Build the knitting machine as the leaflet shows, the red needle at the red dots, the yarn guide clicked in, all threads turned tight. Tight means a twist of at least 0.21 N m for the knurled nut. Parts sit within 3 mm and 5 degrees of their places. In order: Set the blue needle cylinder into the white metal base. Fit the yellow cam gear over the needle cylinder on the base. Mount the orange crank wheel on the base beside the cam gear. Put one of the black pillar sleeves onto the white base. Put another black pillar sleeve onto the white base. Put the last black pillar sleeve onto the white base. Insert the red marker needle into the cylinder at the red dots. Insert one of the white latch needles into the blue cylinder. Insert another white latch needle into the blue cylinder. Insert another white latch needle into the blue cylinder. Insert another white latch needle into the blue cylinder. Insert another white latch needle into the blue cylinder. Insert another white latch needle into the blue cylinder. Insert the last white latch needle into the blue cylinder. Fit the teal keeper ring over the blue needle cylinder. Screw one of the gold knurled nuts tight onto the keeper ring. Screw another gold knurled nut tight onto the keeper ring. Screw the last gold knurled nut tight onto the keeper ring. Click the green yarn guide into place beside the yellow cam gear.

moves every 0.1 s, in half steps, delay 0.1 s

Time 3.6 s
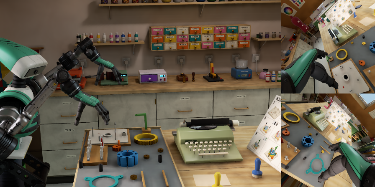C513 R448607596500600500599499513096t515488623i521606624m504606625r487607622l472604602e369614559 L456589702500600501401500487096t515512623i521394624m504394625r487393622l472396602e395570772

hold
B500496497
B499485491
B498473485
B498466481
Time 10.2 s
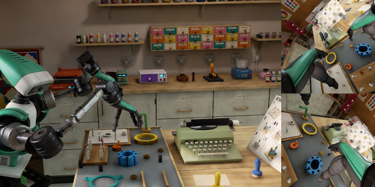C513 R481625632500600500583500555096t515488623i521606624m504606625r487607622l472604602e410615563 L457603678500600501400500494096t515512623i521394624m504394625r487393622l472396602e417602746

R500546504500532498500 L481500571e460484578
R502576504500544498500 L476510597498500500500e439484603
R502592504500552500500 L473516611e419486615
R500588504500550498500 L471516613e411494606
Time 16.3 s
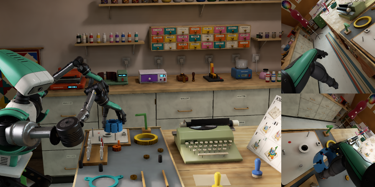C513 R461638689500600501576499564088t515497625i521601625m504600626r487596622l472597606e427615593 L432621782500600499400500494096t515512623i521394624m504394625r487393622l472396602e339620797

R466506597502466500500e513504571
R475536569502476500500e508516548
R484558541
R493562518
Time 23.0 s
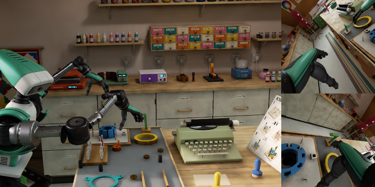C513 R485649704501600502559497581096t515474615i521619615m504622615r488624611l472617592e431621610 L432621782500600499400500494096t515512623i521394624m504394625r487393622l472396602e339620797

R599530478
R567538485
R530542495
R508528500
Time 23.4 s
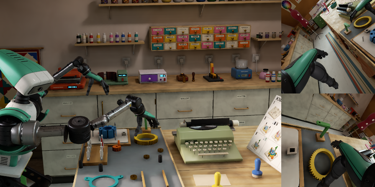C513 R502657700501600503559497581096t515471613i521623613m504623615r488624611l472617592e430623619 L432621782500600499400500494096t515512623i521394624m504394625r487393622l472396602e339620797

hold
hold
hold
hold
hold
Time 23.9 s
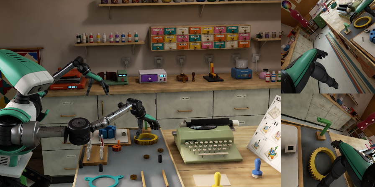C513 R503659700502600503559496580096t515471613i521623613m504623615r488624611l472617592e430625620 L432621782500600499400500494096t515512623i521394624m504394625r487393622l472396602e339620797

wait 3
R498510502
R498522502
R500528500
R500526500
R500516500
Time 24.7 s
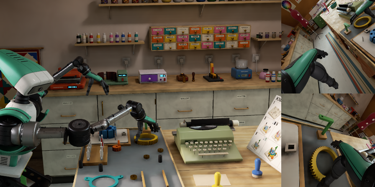C513 R503663700502600503559496580096t515471613i521623613m504623615r488624611l472617592e430627620 L432621782500600499400500494096t515512623i521394624m504394625r487393622l472396602e339620797

hold
hold
Rt500503501i500496502m500497502r500496503l500496503
Rt500507504i500491506m500491506r500491506l500491507
Rt500511507i500488508m500487508r500487508l500489508
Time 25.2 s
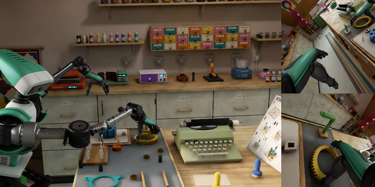C513 R503665700502600503559496580096t515471613i521622614m504622615r488623611l472615594e430628620 L432621782500600499400500494096t515512623i521394624m504394625r487393622l472396602e339620797

Rt500508505i500489507m500488507r500487508
Rt500499500i500495504m500499501r500495503l499503498
Rt500498498i500499499m500501498
R500502498500500500500t500503500i500499499
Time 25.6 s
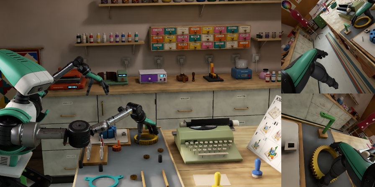C513 R503665701502600503559496580096t515477618i521614621m504613623r488610620l473603603e430628620 L432621782500600499400500494096t515512623i521394624m504394625r487393622l472396602e339620797

Rt500505502m500499499
Rt500512504i500493503m500493503r500495502l500497502
Rt500511504i500491504l500497502
Ri500490504m500493503r500499501
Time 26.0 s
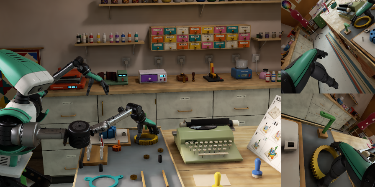C513 R503665700502600503559496580096t515479618i521613619m504613621r488610620l472606601e430628619 L432621782500600499400500494096t515512623i521394624m504394625r487393622l472396602e339620797

R498498500t498509502r500498501
R498478500t497508502r500497501
R498452500
R496418502e500456504
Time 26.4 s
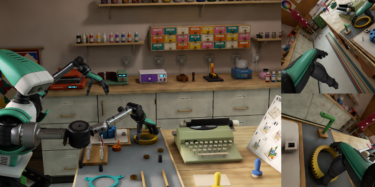C513 R503664700502600503559496580096t516482619i521613620m504613622r487610621l472603603e430628619 L432621782500600499400500494096t515512623i521394624m504394625r487393622l472396602e339620797

R484400503500502500500e500446500
R451412512500506500500e501460480
R417442518500512500500t496507502m501493502r501496501e500478458
R395472521500514500500e500488452
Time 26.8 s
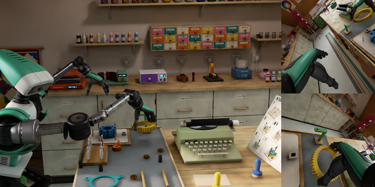C513 R498645702502600504561496579096t516481619i521613620m504613622r487609621l472603603e431619618 L432621782500600499400500494096t515512623i521394624m504394625r487393622l472396602e339620797

R385490525500514500500
R381500527500516500500
R383498527500516502500
R385500527500514502500e498482500
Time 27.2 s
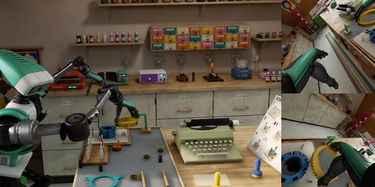C513 R475642707504600504569495572096t515481619i521613620m504613623r488609621l472603603e430617609 L432621782500600499400500494096t515512623i521394624m504394625r487393622l472396602e339620797

R393506523500514502500e500484510
R427524515
R468538509
R492528504
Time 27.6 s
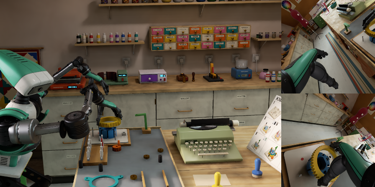C513 R453644712504600504576495565096t515481619i522613620m504613623r488609621l472603603e430615610 L432621782500600499400500494096t515512623i521394624m504394625r487393622l472396602e339620797

R498510500498500500500
Rt499507502i498490504
R498498500500500500500
hold
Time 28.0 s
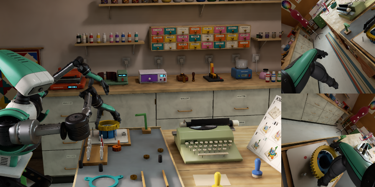C513 R452647712503600503576496565096t515481619i521613620m504613623r488609621l472603603e431616610 L432621782500600499400500494096t515512623i521394624m504394625r487393622l472396602e339620797

R500502500
R498504500
R498508500
R498510500
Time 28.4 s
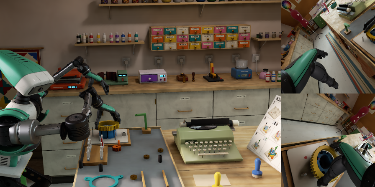C513 R452648712503600503576496565096t515481619i521613621m504612623r488609621l472603603e431617610 L432621782500600499400500494096t515512623i521394624m504394625r487393622l472396602e339620797

R500510500
R500510500
R500510498
R500510498
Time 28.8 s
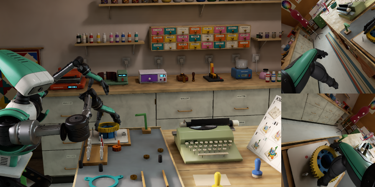C513 R452650712503600503576496565096t515481619i521613621m504612623r488609621l472603603e431618610 L432621782500600499400500494096t515512623i521394624m504394625r487393622l472396602e339620797

R500510500
R500510500t497507501r501495501
R498510500
R500510500
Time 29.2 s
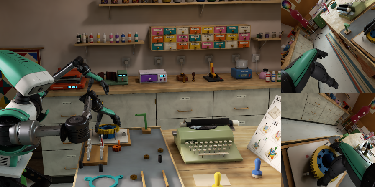C513 R452653712503600503576496565096t515481619i521613621m504612623r488609621l472603603e431619610 L432621782500600499400500494096t515512623i521394624m504394625r487393622l472396602e339620797

R500510500
R500508500
R498508500
R498510500
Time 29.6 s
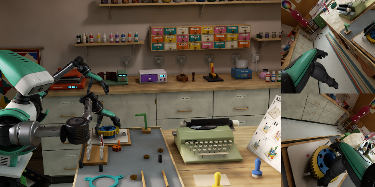C513 R452655712503600503576496565096t515480618i521613621m504612623r488608621l472603603e431621610 L432621782500600499400500494096t515512623i521394624m504394625r487393622l472396602e339620797

R500510498
R500510498
R500510500
R498510500
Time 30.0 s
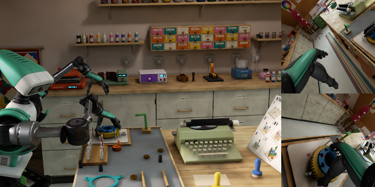C513 R452657712503600503576496565096t515480618i521613621m504612623r488608621l472603603e431622609 L432621782500600499400500494096t515512623i521394624m504394625r487393622l472396602e339620797

R498510500m501495501r501496501
R500510498
hold
R500502500
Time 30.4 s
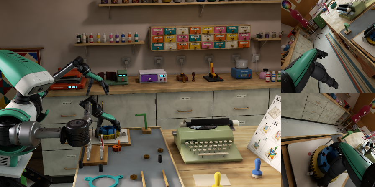C513 R452660712503600503576495565096t515480618i521613621m504612623r488608621l472603603e431623609 L432621782500600499400500494096t515512623i521394624m504394625r487393622l472396602e339620797

R500502500
hold
Rt499506502i499493502m500496500r501497501
Rt499502501i500498501m500499500r500499500
R500500500t500499500i500501500m500501500r500501500
Rt498499499i500501499r500501499l500501499
Rt501498499i500501499m500501499r500502499l500502499
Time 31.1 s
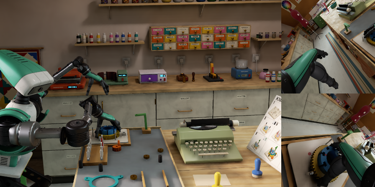C513 R452660712503600503576495565096t515479618i521615620m504614622r488610620l472603603e431623609 L432621782500600499400500494096t515512623i521394624m504394625r487393622l472396602e339620797

Rt502497498i500502498m500502498r500502498l500504498
Rt500495497i500506496m500507495r500507495l500507496
Rt499494496i500505496m500506495r500509494l500510492
R500494500t499498498
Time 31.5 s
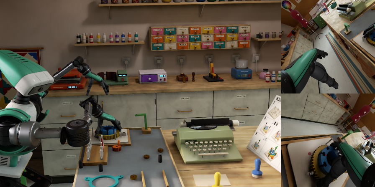C513 R452660712503600503576496565096t516475616i521617618m504617620r488613617l472606601e431623609 L432621782500600499400500494096t515512623i521394624m504394625r487393622l472396602e339620797

R500474500m500501499r500504498l499508494e500482500
R500452500e500472504
R498442500i500499500e498470504
R498446500
